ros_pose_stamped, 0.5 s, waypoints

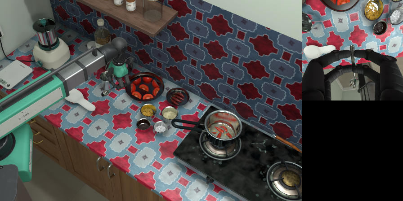R 402 -511 1040, -6 9 -99, -83 -56 0, 4, tips 19 -10 130, 18 10 131, -18 5 128, -18 -8 131. Camera -875 -470 2481, 62 -10 -78, -16 -99 0
pose: {position: {x: 0.4016, y: -0.5114, z: 1.0399}, orientation: {x: -0.882, y: 0.469, z: 0.048, w: 0.027}}
gripper: {position: 0.0036}
thumb: {thumb_x: 0.0188, thumb_y: -0.0099, thumb_z: 0.1304}
index: {index_x: 0.0184, index_y: 0.0097, index_z: 0.1310}
middle: {middle_x: -0.0184, middle_y: 0.0053, middle_z: 0.1281}
ring: {ring_x: -0.0184, ring_y: -0.0076, ring_z: 0.1308}

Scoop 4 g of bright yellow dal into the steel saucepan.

pose: {position: {x: 0.4016, y: -0.5114, z: 0.9828}, orientation: {x: -0.882, y: 0.469, z: 0.048, w: 0.027}}
gripper: {position: 0.0000}
thumb: {thumb_x: 0.0187, thumb_y: -0.0072, thumb_z: 0.1288}
index: {index_x: 0.0194, index_y: 0.0028, index_z: 0.1270}
middle: {middle_x: -0.0184, middle_y: 0.0039, middle_z: 0.1283}
ring: {ring_x: -0.0184, ring_y: -0.0030, ring_z: 0.1280}
